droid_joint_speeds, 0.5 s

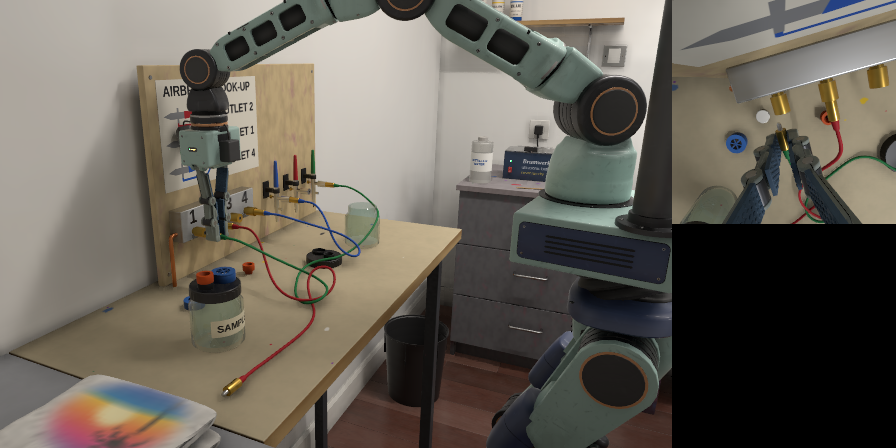R joints -36 54 -13 62 12 64 15, 590 309 113, 0 -1 -100, 14 -99 1, 11. Torso joints 378. Base. Camera -136 971 407, 55 -79 -29, -82 -57 0

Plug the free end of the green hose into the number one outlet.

[0.00, 0.00, 0.00, 0.00, 0.00, 0.00, 0.00, 1.00, 0.000, 0.000, 0.000, 0.000]
